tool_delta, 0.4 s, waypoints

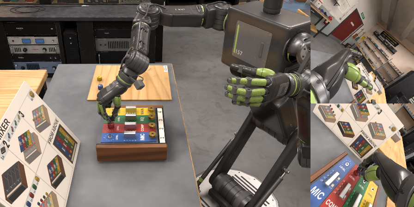R -146 664 903, 1 100 -1, -96 0 -28, 0, tips 15 40 124, 24 53 125, 7 51 125, -10 40 66, -21 39 60. L 195 363 676, -95 -9 29, 28 13 95, 96, tips 15 12 123, 21 -106 124, 4 -106 125, -13 -107 122, -28 -104 102. Base. Camera 782, 1 55 83, 100 -2 0

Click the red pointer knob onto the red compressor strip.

R500499511500500500501t501514495i498493497m499493496r500500497l500500497 L500500499500500500500 B500500500
